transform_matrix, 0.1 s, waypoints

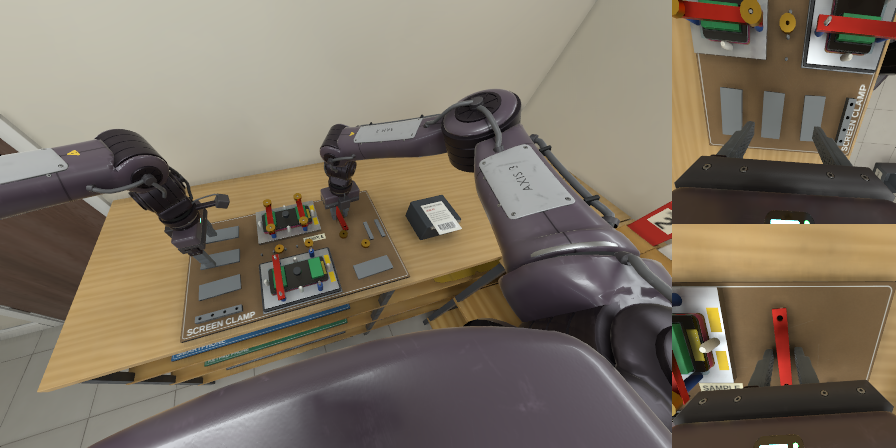R 582 -162 25, 1 0 -100, 9 -100 0, 30. L 496 211 119, 0 -1 -100, -100 0 0, 83. Base. Camera 128 -19 622, 57 -16 -81, -27 -96 0
right matrix: 0.996 0.089 0.006 0.582 0.089 -0.996 0.003 -0.162 0.007 -0.002 -1.000 0.025; gripper: 0.030
left matrix: 0.004 -1.000 0.001 0.496 -1.000 -0.005 -0.005 0.211 0.005 -0.001 -1.000 0.119; gripper: 0.083
base: 0.000 0.000 0.000

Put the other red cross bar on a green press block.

right matrix: 0.996 0.089 0.007 0.582 0.089 -0.996 0.003 -0.161 0.008 -0.002 -1.000 0.026; gripper: 0.000
left matrix: 0.005 -1.000 0.001 0.496 -1.000 -0.005 -0.007 0.211 0.007 -0.001 -1.000 0.119
base: 0.000 0.001 0.000
